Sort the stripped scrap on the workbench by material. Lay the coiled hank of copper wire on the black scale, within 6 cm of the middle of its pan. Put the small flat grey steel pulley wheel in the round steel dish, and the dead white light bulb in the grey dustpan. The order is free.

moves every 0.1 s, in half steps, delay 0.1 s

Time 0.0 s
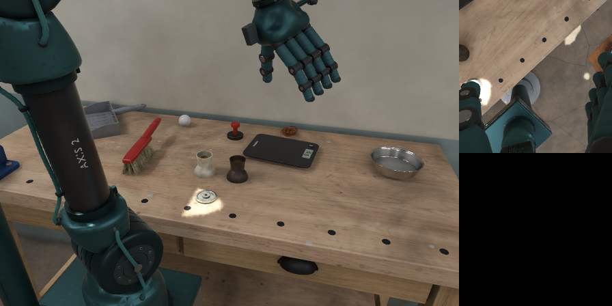C528 R530546418535593507555485418126t500424645i535574647m512574647r488574647l465574647

hold
Ri500503499l500503499
Ri500511495l500511495
Ri500517491l500517491
Ri500521487l500521487
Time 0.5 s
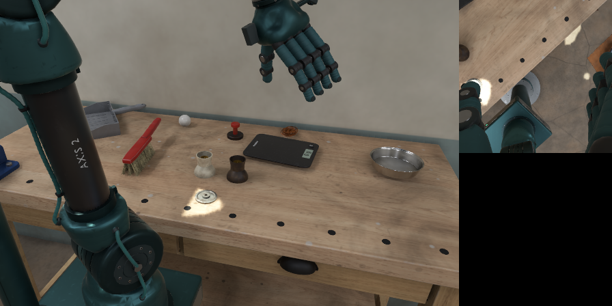C528 R530546418535593507555485418126t500424645i535577646m512574647r488574647l465577646

Ri500517489l500517489
Ri500511492l500511492
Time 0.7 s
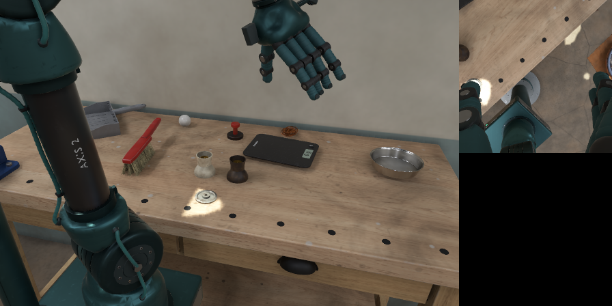C528 R530546418535593507555485418126t500424645i535589639m512574647r488574647l465589639

Ri500508494l500508494
hold
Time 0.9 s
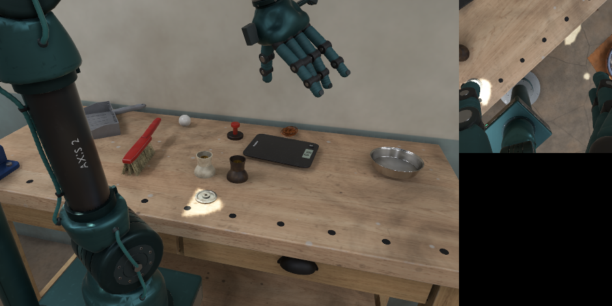C528 R530546418535593507555485418126t500424644i535597634m512574647r488574647l465597634

hold
R492514506500498502500t500504500m500496500r500496500
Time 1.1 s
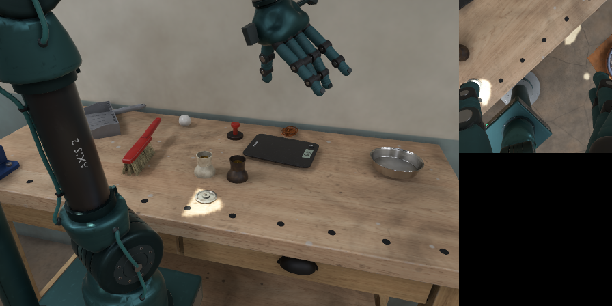C528 R530546418535593507555485418126t500424644i535602629m512574647r488574647l465602629

R479538513500494504500t500507500m500493500r500493500
R463566522500492506500t500510500m500490500r500490500
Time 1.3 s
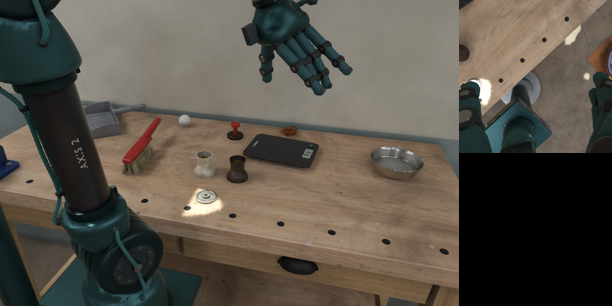C528 R530547418535594507555486418126t500425645i535603629m512573647r488573647l465603629

R452584530499490510500t500510500m500490500r500490500
R446594533499488512500t500510499m500490499r500490499
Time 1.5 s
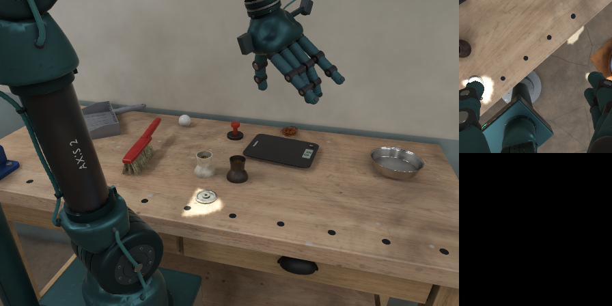C528 R527553420533594508558486420118t500430645i535603629m512566647r488566647l465603629

R446596535499488514500t500508499m500490499r500490499
R444598535499488516500t500507500m500489500r500489500
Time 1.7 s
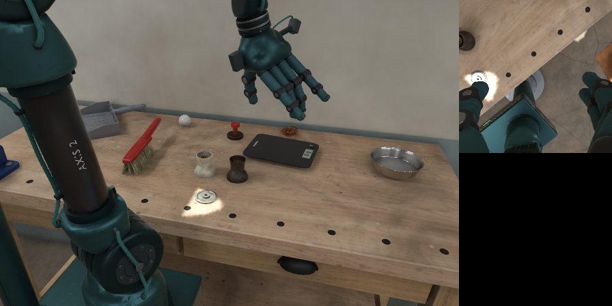C528 R522562423529595508561488422106t500436645i535603629m512560647r488560647l465603629

R444600535497488518500t500506499m500489500r500489500
R442600535495488518500t500507500m500489498r500489498
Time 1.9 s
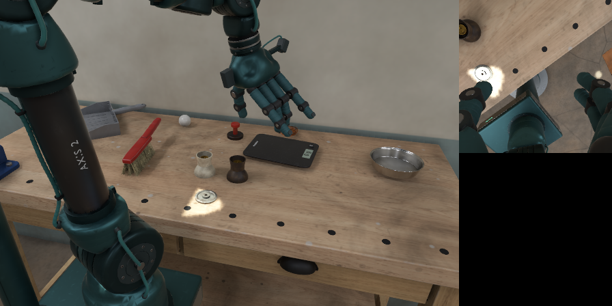C528 R516571427524597509565491424096t500439645i535603629m512554646r488554646l465603629

R444598537495488518500t500508500m500488493r500488493
R444596537495488518500t500509500m500495497r500495497
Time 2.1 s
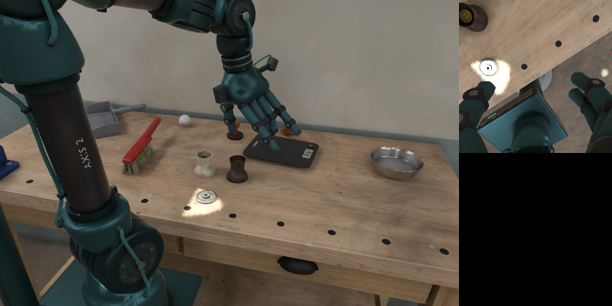C528 R510581430518598508568493427086t500443645i535603629m512547646r488547646l465603629

R442598537493488518500t500510499m500496494r500496494
R442596537493486514500t500511496m500498497r500498497
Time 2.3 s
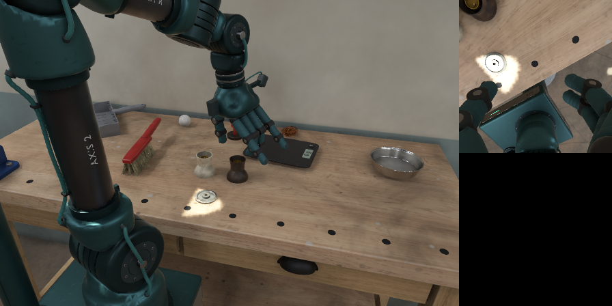C528 R505591434512599506571496430075t500446645i535603629m512540642r488540642l465603629

R442594537493486512500t500511492m500498497r500498497
R446586535495486510500t500502500i500499501m500497499r500497499l500499501
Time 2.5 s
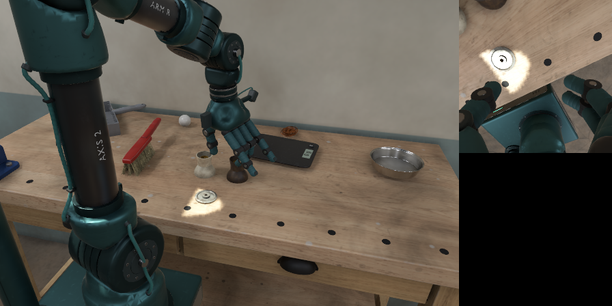C528 R499600438507600504575497433068t500451644i535603629m512538640r488538640l465603629

R450574531495486510500t500510501i500497503m500492498r500492498l500497503
R455560528496484506500t500503496i500499500m500501500r500501500l500499500
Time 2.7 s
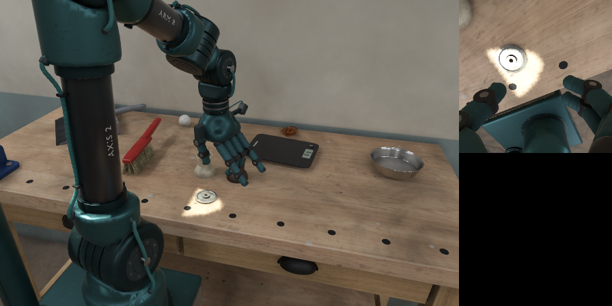C528 R493609441503600502578499437062t500457641i535603629m512537639r488537639l465603629

R459546526498484504500t500508498i500499501m500498500r500498500l500499501
R471526519500488502500t500499496i500502498m500505501r500505501l500502498
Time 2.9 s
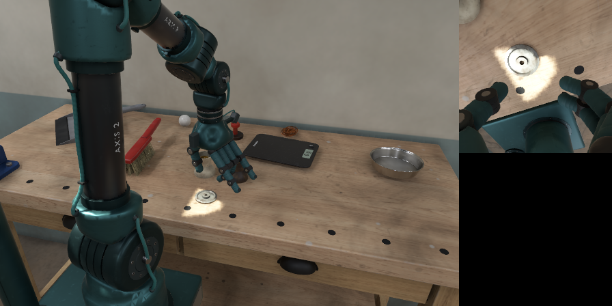C528 R489616444501600500581499441055t500460642i535601631m512533638r488533638l465601631

R486510509t500498496
Rt500497497m500503500r500503500
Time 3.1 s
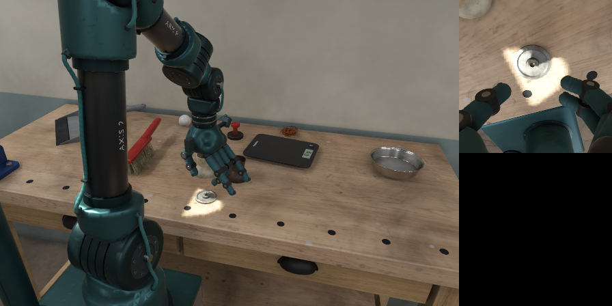C528 R485619446500600499584500445054t500463639i535602630m512535639r488535639l465602630

R500500500i500502498l500502498
hold
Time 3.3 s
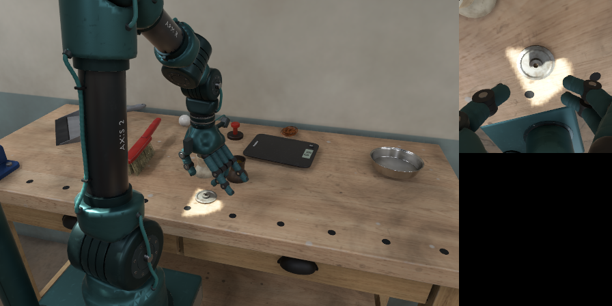C528 R485619446500600500584500446058t500461637i535601631m512538639r488538639l465601631

R502506500
R504524498
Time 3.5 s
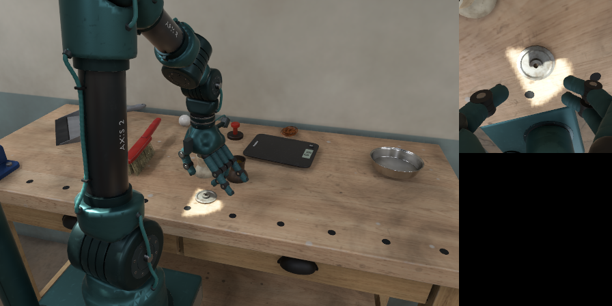C528 R485619446500600500584500446059t500460637i535601631m512538639r488538639l465601631

R504546496500502500500
R504560496
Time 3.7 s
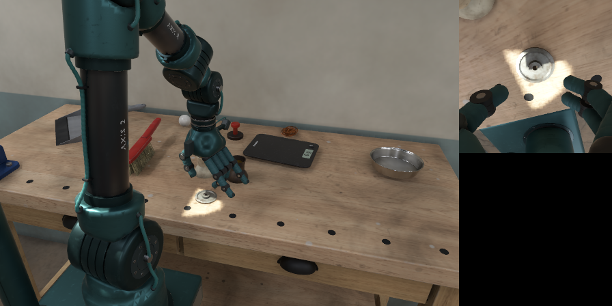C528 R485621446500600500584500446060t500460637i535601631m512538639r488538639l465601631

R504560498
R502554500
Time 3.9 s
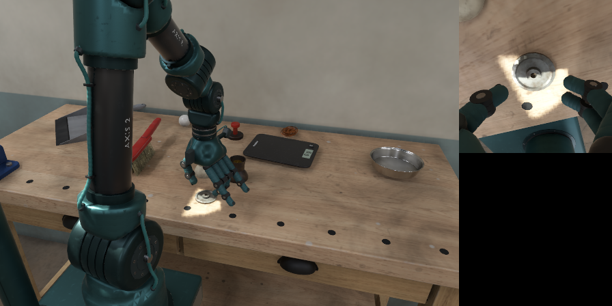C528 R486627446500600500584500445060t500460636i535601631m512538639r488538639l465601631

R500544500
R500534498
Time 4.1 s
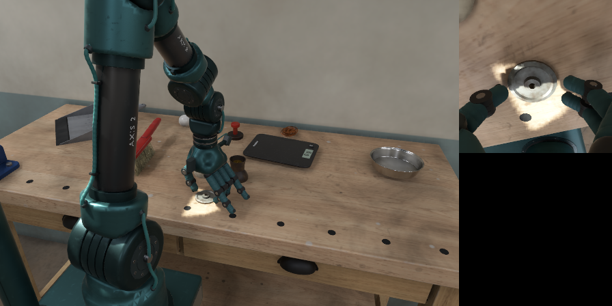C528 R486633446500600500584500445060t500460636i535601631m512538639r488538639l465601631

R500526498
R500526498m500500501r500500501
